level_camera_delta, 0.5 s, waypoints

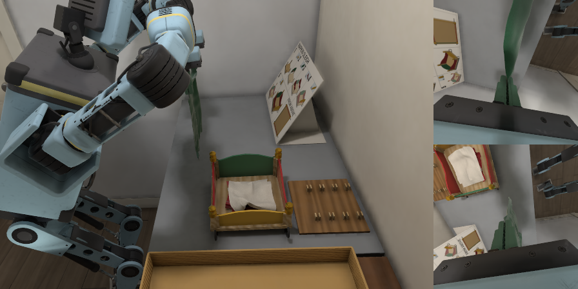R -117 441 920, 10 99 0, -99 10 1, 2. L -118 457 1148, 10 99 14, -100 9 3, 2. Base. Camera 1527, -4 58 81, 100 7 0

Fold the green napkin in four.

R500500500500500500502 L500500500500500500498 B500500500
